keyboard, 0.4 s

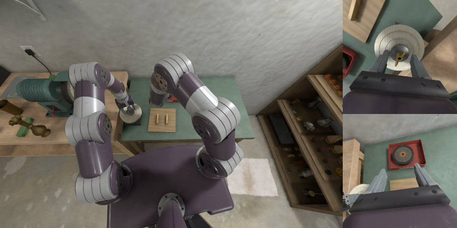R -69 655 518, 0 67 74, 100 0 1, 75. L -286 754 450, -1 100 0, -90 -1 -43, 60. Base. Camera 1688, 0 87 48, 100 0 0

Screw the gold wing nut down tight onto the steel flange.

L> a10 r10 s25 q3
